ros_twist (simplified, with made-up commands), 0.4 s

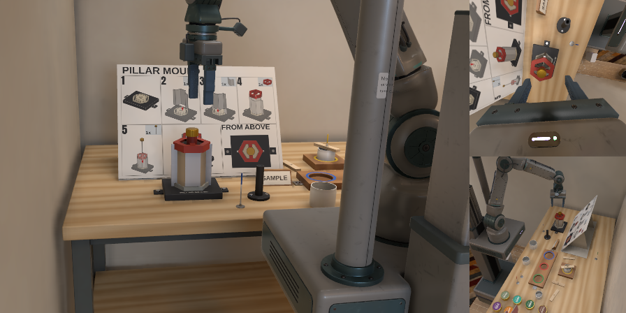R 418 305 1049, 0 0 -100, -96 -28 0, 70. Base. Camera -692 462 1239, 94 -20 -28, -20 -98 4

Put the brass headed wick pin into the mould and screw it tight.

twist: {linear: {x: -0.030, y: -0.025, z: 0.029}, angular: {x: 0.01, y: -0.01, z: 0.00}}
gripper: {position: 0.070}
cmd_vel: {linear: {x: 0.000, y: 0.000}, angular: {z: 0.000}}
